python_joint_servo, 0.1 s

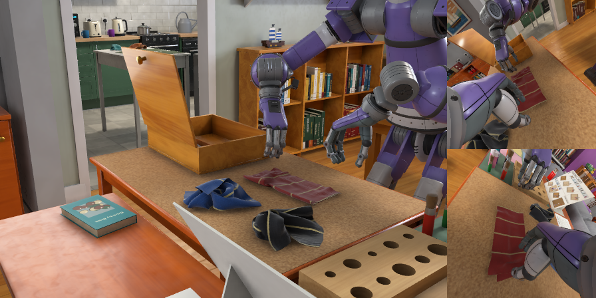R joints 65 36 -52 103 57 -74 -16, 480 -88 865, 1 -19 -98, 42 89 -17, 45, tips 15 17 124, 21 77 125, 4 77 125, -13 77 122. L joints 55 45 -32 102 81 -79 -46, 456 162 899, 0 0 -100, -18 98 0, 31, tips 15 -24 125, 21 -70 125, 4 -70 125, -13 -70 122. Torso joints 455. Base. Camera 1264 825 1239, -53 -79 -30, -83 56 -1
right.servo_j([1.138, 0.622, -0.912, 1.800, 0.987, -1.296, -0.286])
right.gripper.move(0.045)
right.move_thumb(0.015, 0.017, 0.124)
right.move_index(0.021, 0.077, 0.125)
right.move_middle(0.004, 0.077, 0.125)
right.move_ring(-0.013, 0.077, 0.122)
left.servo_j([0.965, 0.780, -0.567, 1.786, 1.421, -1.373, -0.803])
left.gripper.move(0.031)
left.move_thumb(0.015, -0.024, 0.125)
left.move_index(0.021, -0.070, 0.125)
left.move_middle(0.004, -0.070, 0.125)
left.move_ring(-0.013, -0.070, 0.122)
torso.move(0.455)
base.move(0.000, 0.000, 0.000)

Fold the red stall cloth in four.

right.servo_j([1.116, 0.615, -0.923, 1.850, 0.845, -1.336, -0.098])
right.gripper.move(0.046)
right.move_thumb(0.015, 0.016, 0.124)
right.move_ring(-0.013, 0.078, 0.122)
left.gripper.move(0.032)
left.move_index(0.021, -0.070, 0.126)
left.move_middle(0.004, -0.070, 0.126)
